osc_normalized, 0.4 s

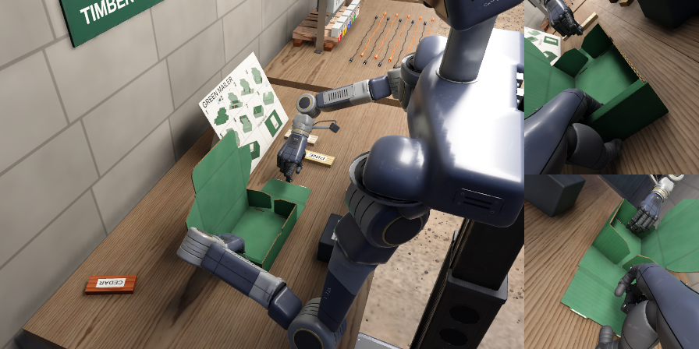R 412 -278 885, 1 14 -99, 3 99 15, 28, tips 16 17 107, 16 76 108, 6 44 74, -10 40 66, -22 39 60. L 426 110 868, 0 -5 -100, 1 100 -5, 4, tips 15 -38 123, 21 -57 124, 4 -57 123, -12 -59 120, -28 -57 109. Base. Camera 50 733 1767, 33 -70 -63, -91 -42 -1

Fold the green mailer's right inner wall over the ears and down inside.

[0.020, 0.020, -0.068, 0.001, 0.001, 0.021, 0.42, 0.000, 0.000, 0.000, 0.000, 0.000, 0.000, 0.000, 0.000, 0.000, 0.000, 0.000, 0.000, 0.000, 0.000, 0.000, 0.000, 0.000, 0.000, 0.000, 0.000, 0.000, 1.00, 0.000, 0.000, 0.000, 0.000, 0.000, 0.000, 0.000, 0.000, 0.000, 0.000, 0.000, 0.000, 0.000, 0.000, 0.000, 0.000, 0.000, 0.000]
